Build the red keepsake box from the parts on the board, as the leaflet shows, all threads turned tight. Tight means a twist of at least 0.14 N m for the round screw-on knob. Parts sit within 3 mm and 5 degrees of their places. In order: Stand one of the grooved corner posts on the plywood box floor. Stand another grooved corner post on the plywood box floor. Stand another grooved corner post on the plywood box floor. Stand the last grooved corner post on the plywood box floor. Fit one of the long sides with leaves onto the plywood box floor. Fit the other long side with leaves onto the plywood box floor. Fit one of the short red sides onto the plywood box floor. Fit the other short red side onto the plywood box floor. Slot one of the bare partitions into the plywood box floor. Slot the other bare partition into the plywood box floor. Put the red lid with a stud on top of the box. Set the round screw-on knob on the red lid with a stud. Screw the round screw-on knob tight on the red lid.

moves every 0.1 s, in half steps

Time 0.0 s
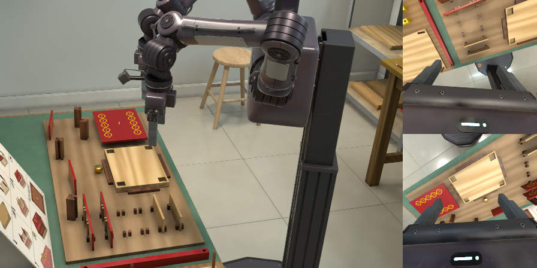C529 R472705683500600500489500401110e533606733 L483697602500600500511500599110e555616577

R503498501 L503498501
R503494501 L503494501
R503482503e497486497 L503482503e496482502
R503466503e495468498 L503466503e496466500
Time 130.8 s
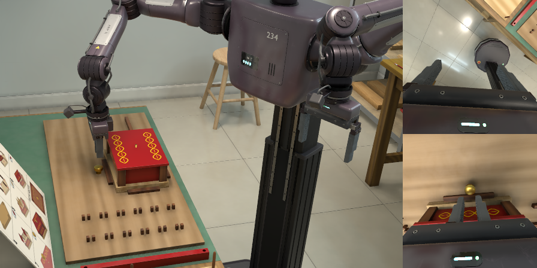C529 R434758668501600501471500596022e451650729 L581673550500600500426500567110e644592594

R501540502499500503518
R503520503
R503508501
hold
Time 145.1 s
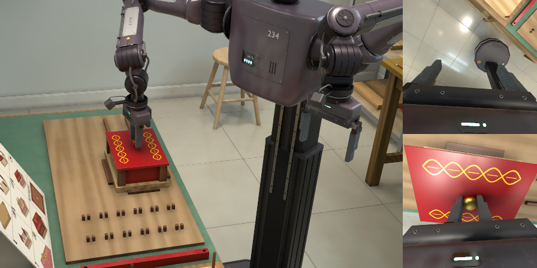C529 R463748675500600500451500587026e457648741 L581673550500600500426500567110e644592593

R501502502500616500500
R501502502500616500500
R501502502500616500500e497498497
R501502502500616500500
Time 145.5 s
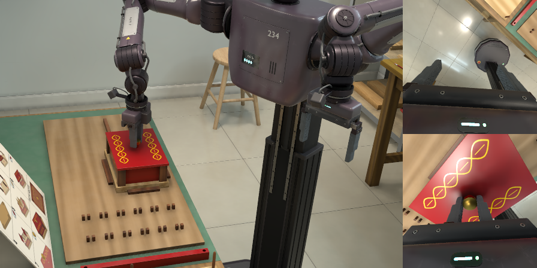C529 R463749675500600500547500588026e457648742 L581673550500600500426500567110e644591593

R501502502500616500500
R501502502500616500500
R501502502500616500500
R503502501500616500500
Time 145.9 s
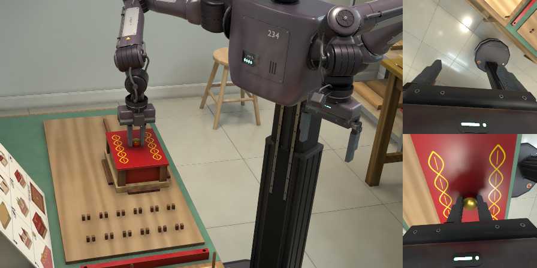C529 R463749675500600500598500519026e457649742 L581673550500600500426500567110e644591593

R503502501500616500500e496498495
R503502501500616500500
R503502501500616500500
R503502501500616500500
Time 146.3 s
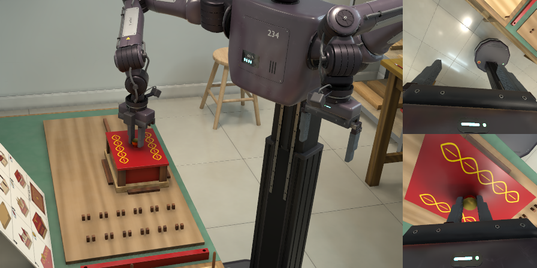C529 R464749675500600500576500435026e457649742 L581673550500600500426500567110e644591593

R503502501500612500500
R503502501500592500500
R503502501500566500500
R503502501500534500500
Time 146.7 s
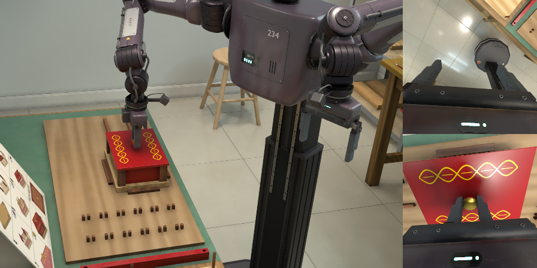C529 R464749675500600500528500404026e457649742 L581673550500600500426500567110e644591593

R503502501500510500500
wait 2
R503502501500500500510
R503502501500500500509
hold
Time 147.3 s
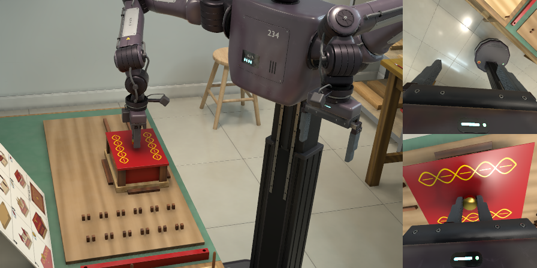C529 R464749675500600500522500403031e457649742 L581673550500600500426500567110e644591593

hold
R501498502500486500500
R501496502500462500500
R501496502500432500500
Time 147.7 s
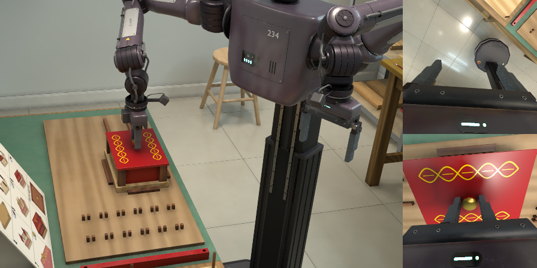C529 R463749675500600500531500405035e457649742 L581673550500600500426500567110e644591593

R503498501500406500500
R503500501500390500500
R501500502500384500500
R501498502500384500500
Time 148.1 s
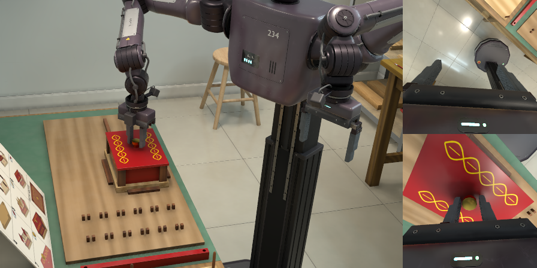C529 R464749675500600500587500450035e457650742 L581673550500600500426500567110e644591593

R501498502498384501500
R501500502498384501500
R501500502500384500500
R501498502500386500500e495494493
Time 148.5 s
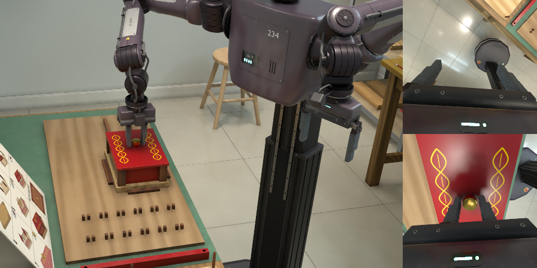C529 R463749675500600500593500536035e458650742 L581673550500600500426500567110e644591593

R503498501500386500500
R502498499498384501500
R503500501500384500500
R500498500500384500500
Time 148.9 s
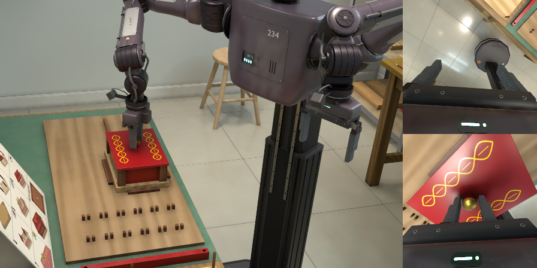C529 R463749675501600500520500598035e457649742 L581673550500600500426500567110e644591593

R500498500498384501500
R503500501498384501500
R503500501500384500500
R503498501500384500500
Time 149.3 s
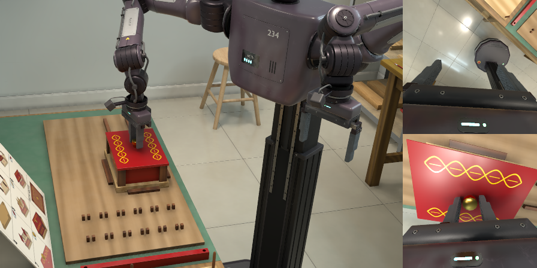C529 R463749675501600500436500577035e457649742 L581673550500600500426500567110e644591593

R501498502498384501500e497494497
R501500502498384501500
R502498499498384501500
R503500503500386500500
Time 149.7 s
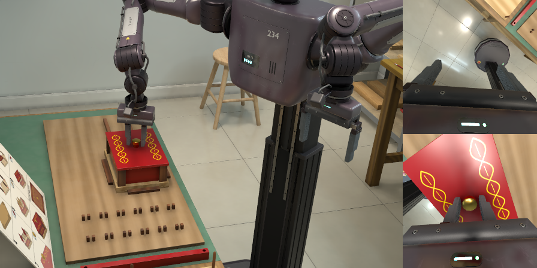C529 R463749675500600500400500498035e457649742 L581673550500600500426500567110e644591593

R502500504500386500500
R501498502500384500500
R503498501498384501500
R503500501498398501500
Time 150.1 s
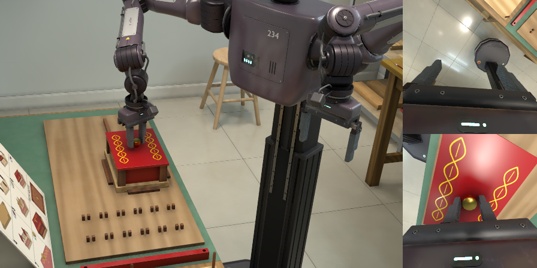C529 R464749675500600500438500421035e457649742 L581673550500600500426500567110e644591593

R503500501500422500500
R501498502500450500494
R500498500500478500500
hold
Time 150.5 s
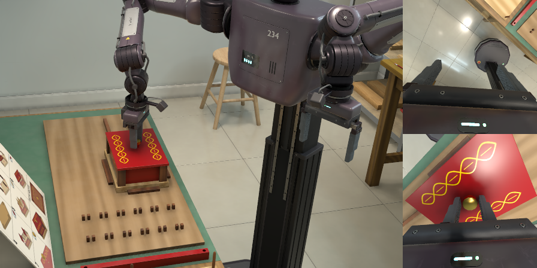C529 R464749675501600500475500403031e457649742 L581673550500600500426500567110e644591593

R503500501500500500494
hold
R503498501500502500494
hold
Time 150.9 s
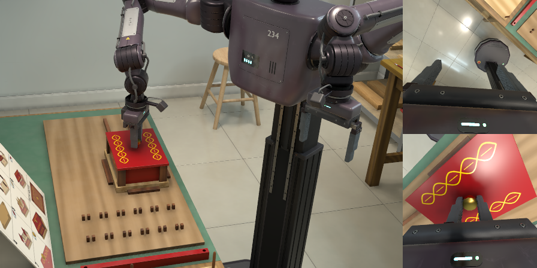C529 R464749675501600500474500403027e457649742 L581673550500600500426500567110e644591593

R501498502499500503494
R501500502499512503500
R503500501500536500500e494494492
R502500499500566500500
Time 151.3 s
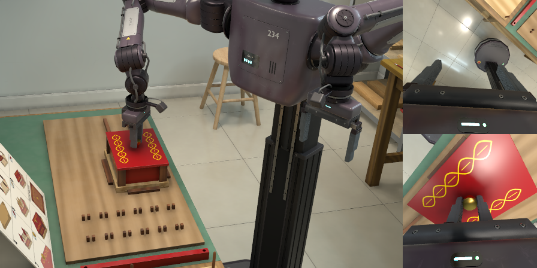C529 R464749675500600500462500407027e457648742 L581673550500600500426500567110e644591593

R500500500500596500500
R501502502500612500500
R501502502500614500500
R501500502500616500500
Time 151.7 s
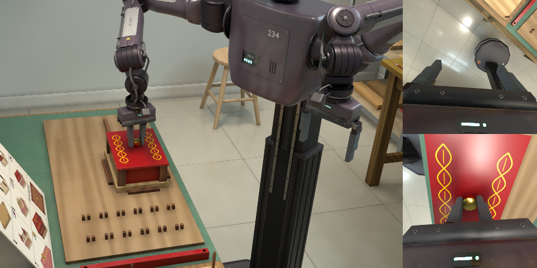C529 R464749675500600500412500452027e457649742 L581673550500600500426500567110e644591593

R501500502500616500500
R501500502500616500500
R501500502500616500500
R501500502500616500500
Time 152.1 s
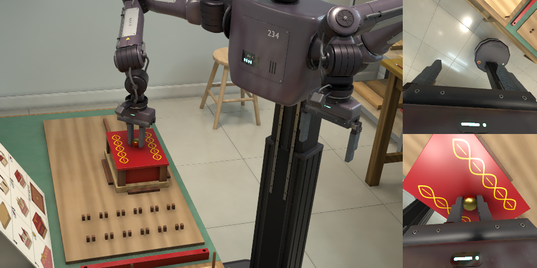C529 R464749675500600500408500539027e457649742 L581673550500600500426500567110e644591593

R501502502500616500500e497498497
R501502502500616500500
R501500502500616500500
R501500502500616500500
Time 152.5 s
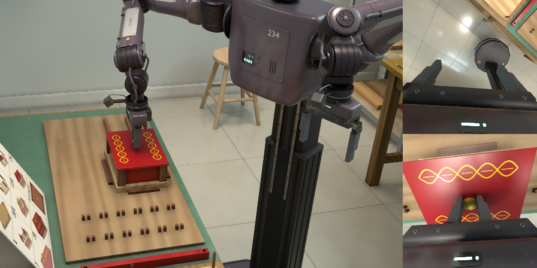C529 R463749675500600500483500599027e457649742 L581673550500600500426500567110e644591593

R501500502500616500500
R501500502500616500500
R501500502500616500500
R501500502500616500500e496496495
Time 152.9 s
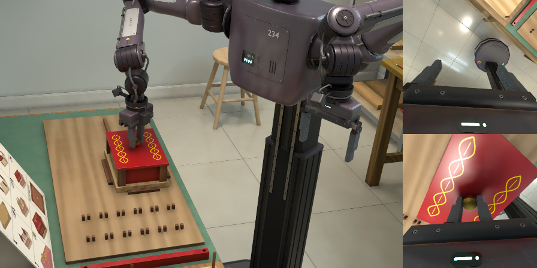C529 R463749675500600500566500575027e457650742 L581673550500600500426500567110e644591593

R503500501500616500500
R503500501500616500500
R503500501500616500500
R503500501500616500500
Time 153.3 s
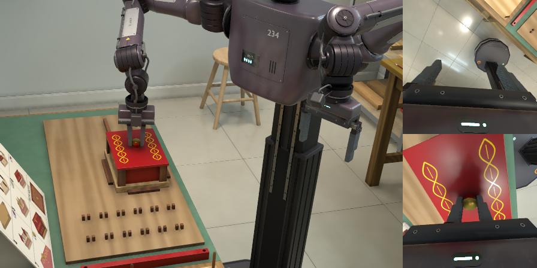C529 R464749675500600500600500507027e457649742 L581673550500600500426500567110e644591593

R503500501500614500500
R503500501500614500500
R503500501500616500500
R502500499500604500500
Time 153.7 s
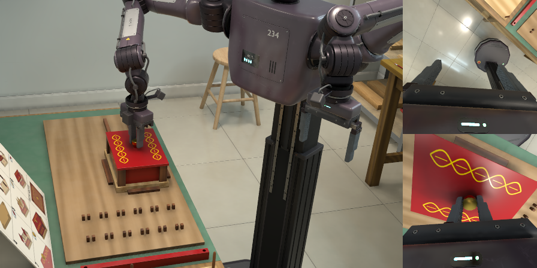C529 R464749675500600500560500420027e457650742 L581673550500600500426500567110e644591593

R502500499500580500500
R503500501500550500500e494494496
R503500501500520500500
hold
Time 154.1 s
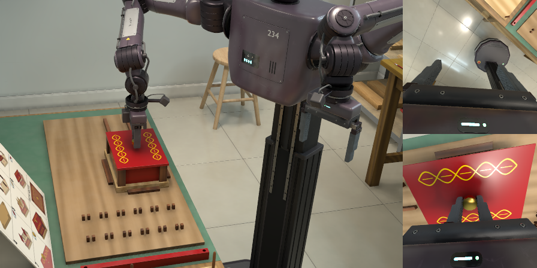C529 R464749675500600500523500403027e457649742 L581673550500600500426500567110e644591593

hold
R503500501500500500510
R503500501500500500509
hold
hold
